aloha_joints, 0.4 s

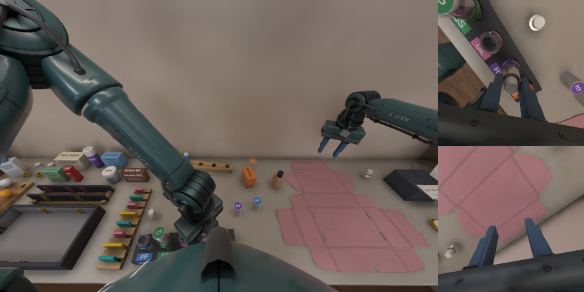R joints 91 56 -98 69 -87 84 -142, 535 -435 1007, 0 0 -100, 44 90 0, 42. L joints 119 5 -131 131 -90 44 162, 263 43 960, 1 0 -100, 74 -68 1, 25. Torso joints 472. Base. Head 0 41. Camera 113 0 1407, 75 0 -66, 0 -100 0
[2.074, 0.086, -2.285, 2.279, -1.569, 0.762, 2.834, 0.23, 1.584, 0.986, -1.702, 1.199, -1.525, 1.458, -2.472, 0.38, 0.472, 0.000, 0.000, 0.000, -0.001, 0.722]

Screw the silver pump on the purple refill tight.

[2.071, 0.084, -2.287, 2.278, -1.573, 0.761, 2.839, 0.11, 1.584, 0.986, -1.702, 1.198, -1.525, 1.458, -2.472, 0.38, 0.472, 0.000, 0.000, 0.000, -0.001, 0.722]
